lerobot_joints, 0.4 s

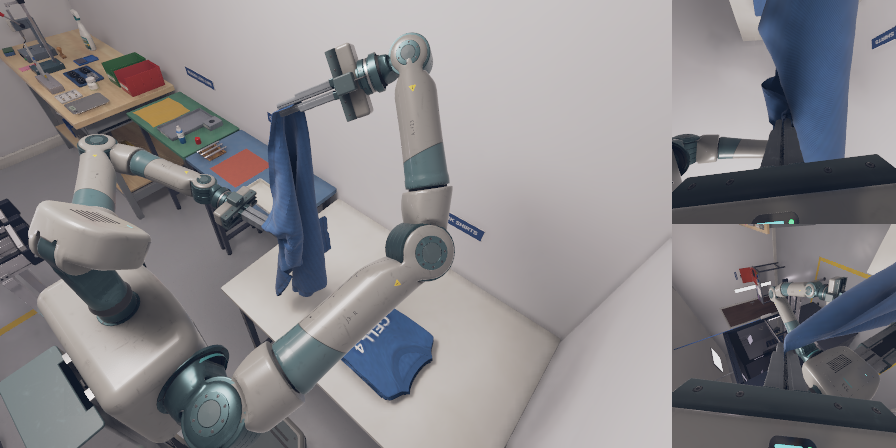R joints 106 15 -51 65 -32 96 74, 499 33 891, -55 73 -41, -13 -56 -82, 3. L joints 89 68 -102 138 -4 9 -98, 454 74 526, 19 -97 -12, 98 19 1, 3. Torso joints 908. Base. Camera 69 -485 1276, 50 45 -74, 66 -75 0
{"right_j1.pos": 106.1, "right_j2.pos": 15.2, "right_j3.pos": -50.6, "right_j4.pos": 64.8, "right_j5.pos": -32.0, "right_j6.pos": 96.4, "right_j7.pos": 73.8, "right_grip.pos": 2, "left_j1.pos": 89.1, "left_j2.pos": 68.5, "left_j3.pos": -101.8, "left_j4.pos": 137.9, "left_j5.pos": -3.9, "left_j6.pos": 9.0, "left_j7.pos": -97.7, "left_grip.pos": 2, "t1.pos": 908.3, "forward.pos": 0.0, "left.pos": 0.0, "turn_left.pos": 0.0}

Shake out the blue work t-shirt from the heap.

{"right_j1.pos": 105.1, "right_j2.pos": 24.1, "right_j3.pos": -53.6, "right_j4.pos": 73.3, "right_j5.pos": -32.8, "right_j6.pos": 89.0, "right_j7.pos": 87.2, "right_grip.pos": 0, "left_j1.pos": 114.3, "left_j2.pos": 73.9, "left_j3.pos": -114.4, "left_j4.pos": 131.4, "left_j5.pos": -21.3, "left_j6.pos": 28.1, "left_j7.pos": -70.0, "left_grip.pos": 0, "t1.pos": 908.4, "forward.pos": 0.0, "left.pos": 0.0, "turn_left.pos": 0.0}
